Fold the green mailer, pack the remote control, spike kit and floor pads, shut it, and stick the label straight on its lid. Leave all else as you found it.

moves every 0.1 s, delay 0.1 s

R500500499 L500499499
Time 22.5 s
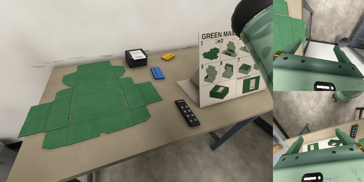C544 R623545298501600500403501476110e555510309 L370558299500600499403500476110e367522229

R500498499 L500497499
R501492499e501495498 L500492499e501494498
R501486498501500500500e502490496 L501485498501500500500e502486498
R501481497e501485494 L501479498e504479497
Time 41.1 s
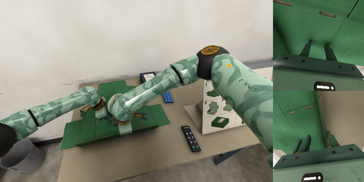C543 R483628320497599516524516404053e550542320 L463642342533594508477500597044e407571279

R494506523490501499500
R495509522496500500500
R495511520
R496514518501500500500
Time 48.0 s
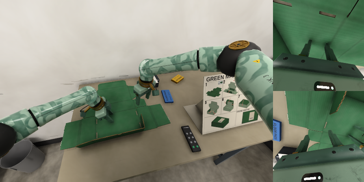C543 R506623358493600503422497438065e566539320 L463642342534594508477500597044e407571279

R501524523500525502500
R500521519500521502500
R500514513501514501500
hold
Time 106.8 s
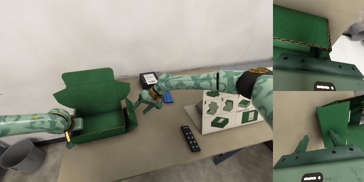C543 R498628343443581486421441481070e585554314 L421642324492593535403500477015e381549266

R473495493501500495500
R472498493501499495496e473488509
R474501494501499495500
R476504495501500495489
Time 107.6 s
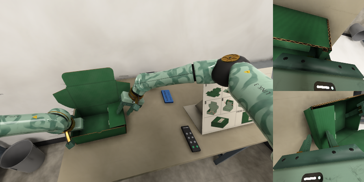C543 R478626338453588489415452479048e565547320 L422642324492593535403500477015e381549266

R496509499502500488500
R500509500504500485492
R502509501504500483500
R502509501505500484497e466488498
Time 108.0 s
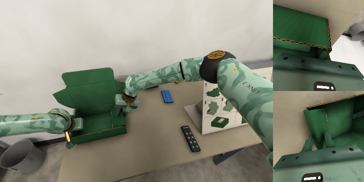C543 R476630338468594492408467478035e554544321 L421642324492593535403500477015e381549266

R503510501511501485500e469485496
R502510501517501487506e475490496
R500512500519501491500e482500497
R499514500519501496495e488507498
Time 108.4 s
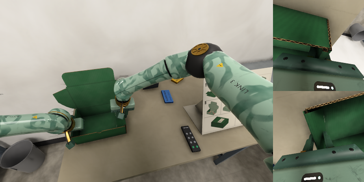C543 R477633338489599508403491476037e542539319 L422642324492593535403500477015e381549266

R500513501518501500500e496510499
R502510501516500502484e504513501
R507505502510500502500e510510502
R507503501503500502490e513507502
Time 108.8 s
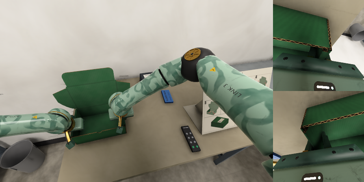C543 R477638338492595531403500476024e540542319 L422642324492593535403500477015e381549266

R507503502500500500491e510506502
Re505502501
R504501502499500499496
R503501501
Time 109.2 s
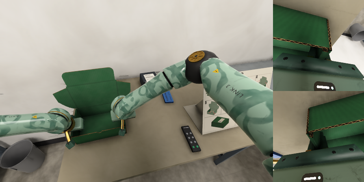C543 R479638338490592537403499476012e543544320 L422642324492593535403500477015e381549266

hold
R503501501499500500500
hold
hold
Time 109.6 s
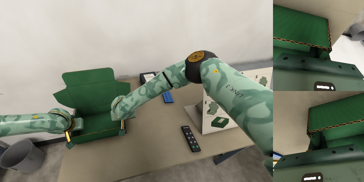C543 R479638338490592537403499476010e543544320 L422642324492593535403500477015e381549266

R503505502
R503508502e505512500
R503512502e506517500
R503516502e505518500
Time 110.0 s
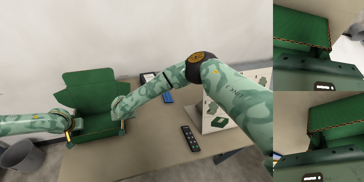C543 R479638339490592537403499476009e544545320 L422642324492593535403500477015e381549266

Re504514500
hold
hold
hold
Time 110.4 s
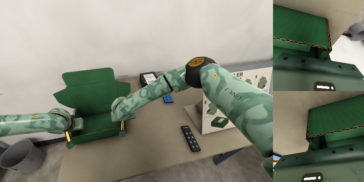C543 R480640339491592537403500476009e545549320 L422642324492593535403500477015e381549266

hold
R502512501
R502516501
R502517501
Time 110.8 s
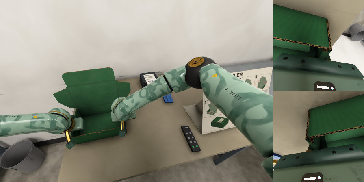C543 R480640339491592537403500476009e545549320 L422642324492593535403500477015e381549266

R502518502
hold
hold
hold
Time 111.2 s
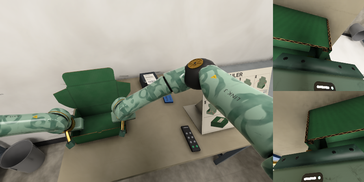C543 R479641339491593536403500477010e544550320 L421642325492593535403500477015e381549267

R502509502501499501516 L499503501502500501511
R502502502 L499495501
R501489503 L499482501
R501473503 L501469501
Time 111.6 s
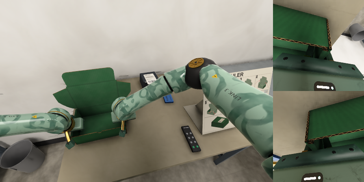C544 R480641338491593535403500476026e545549319 L422641323491593535403499477026e381549265

R500460500 L501458499
R502455499500500500503e508466501 L498453498501500500505e492470489
R510454497498500500500e514462499 L485452493
R522454493497501499504e526463498 L471455485500500500507
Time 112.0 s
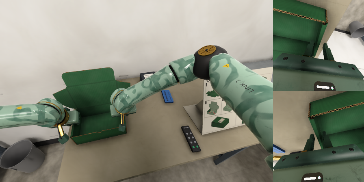C544 R480627338490593536403499476029e549539320 L421625323491592537403500477031e378539262

R539470488495502499500e538474497 L458468477499500500500
R551489484493502498505e547486496 L448481472499500500508
R557500483492502498500 L444489471
R558504482492502498505 L445493470499499500509
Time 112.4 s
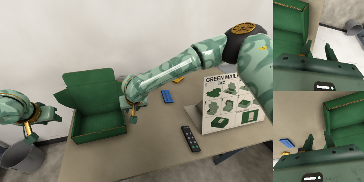C544 R495614334492595531402499478038e564528319 L404610315491592537403500477046e367533242

R558505482492502498500 L449498465e487519438
R559506482492502498505 L456504460499500501505
R559506482492502498500e558513476 L471513461
R558505482492503498505e559517470 L487517468
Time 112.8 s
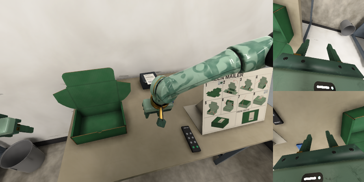C544 R520615327494598520402498481048e588528313 L383609301491593537403500477060e361539216

R559506482492503498500e555522464 L496513481
R559506482492502498505e552519458
R558508482492502498500e547518454
R556512483492502497505e538519455
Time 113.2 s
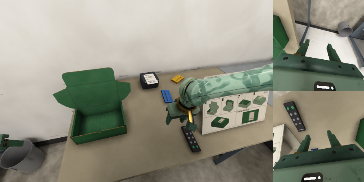C544 R544617319496599510401498484058e612536297 L380613292491593537403500477060e361543206

R546525485493502498500e525516466
R534537489495501498503e512516481
R519541494e502513497
R507536498
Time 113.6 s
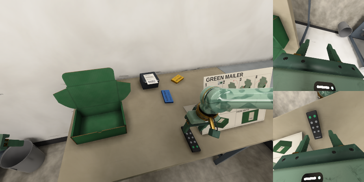C543 R564627314499600501401499487066e623543283 L380614292491593537403499477060e361543207

R501521500
R500507499
hold
hold
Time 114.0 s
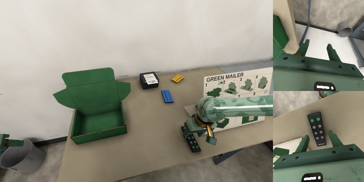C544 R565637313500600500401500487066e622546285 L380614292491593537403499477060e361543206

hold
hold
R500499500 L500500499
L500499498
R500499499 L500499498
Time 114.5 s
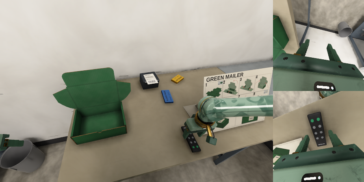C544 R565637313500600500401500487066e622546285 L380614292491593537403499477060e361543207

R500499499
hold
hold
R499509499
R497516498e496510505
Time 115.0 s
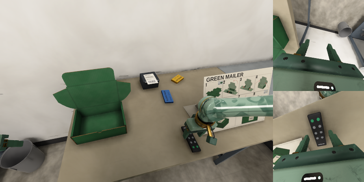C544 R565637313499600500401500487066e622546285 L380613292491593537403499477060e361543206

R498514499
R499508499
R500503500
hold
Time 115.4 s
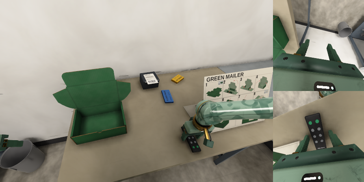C544 R565642312500600500401500487066e621548286 L380613292491593536403499477060e361543206

hold
R500500500500500500466
hold
hold
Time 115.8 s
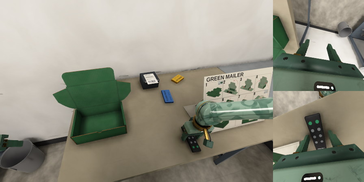C544 R565642312500600500401500487048e621549287 L380613292491593537403499477060e361543206

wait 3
R500499499
R500493499
R500485500
R500477500
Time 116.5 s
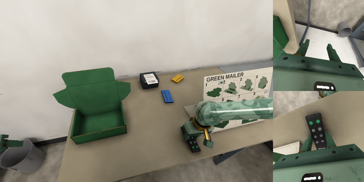C544 R565641312500600500401500487041e621548286 L380613292491593536403499477060e361543206

R500473500
R500481499
hold
hold
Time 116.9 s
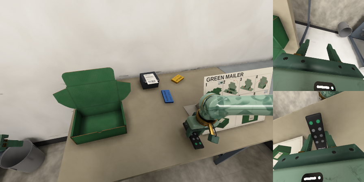C544 R565632312499600500401499487041e624546283 L380613292491593537403499477060e361543206

R500500500
R499497500
R492486502
R482477504
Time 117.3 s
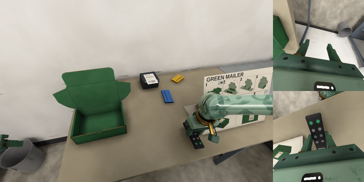C544 R564632312500600500401500487041e623546283 L380613292491593536403499477060e361543206

R466479508500499500500
R452486511500498500500
R445491513500498500500
R444493513500498501500e453494543
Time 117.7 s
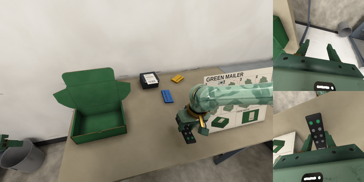C543 R551624316500600500401500485041e615543294 L379613292491593537403499477060e361543206

R444494512500498501500e452493538
R445494512500498501500e451496532
R445494513500498501500e450497527
R444494513500498501500
